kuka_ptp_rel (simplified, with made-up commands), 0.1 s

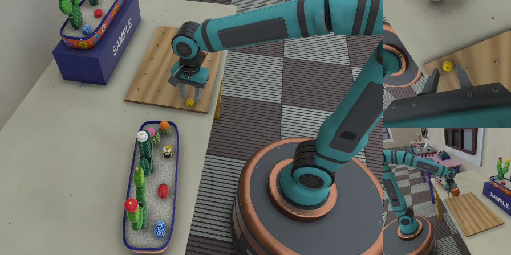R joints 11 -9 125 0 65 90, 514 -86 811, -1 1 -100, 98 -19 -1, 40. Camera 375 655 1583, 11 -61 -78, -98 -18 0

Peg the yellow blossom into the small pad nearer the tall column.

PTP_REL {A1 0.02, A2 0.16, A3 0.31, A4 0.00, A5 -0.47, A6 -0.03}
